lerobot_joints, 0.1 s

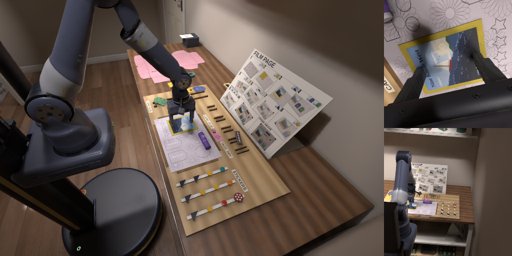R joints -1 44 99 0 38 -89, 472 8 33, 0 0 -100, -100 -1 0, 81. Torso joints 503. Base. Camera 307 -550 594, 25 65 -72, 94 -35 1
{"j1.pos": -1.1, "j2.pos": 43.8, "j3.pos": 98.6, "j4.pos": -0.1, "j5.pos": 37.6, "j6.pos": -89.2, "grip.pos": 73, "t1.pos": 502.5, "forward.pos": 0.0, "left.pos": 0.0, "turn_left.pos": 0.0}

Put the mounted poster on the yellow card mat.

{"j1.pos": -1.2, "j2.pos": 43.4, "j3.pos": 98.7, "j4.pos": -0.1, "j5.pos": 38.0, "j6.pos": -89.2, "grip.pos": 74, "t1.pos": 502.3, "forward.pos": 0.2, "left.pos": 0.1, "turn_left.pos": 0.0}
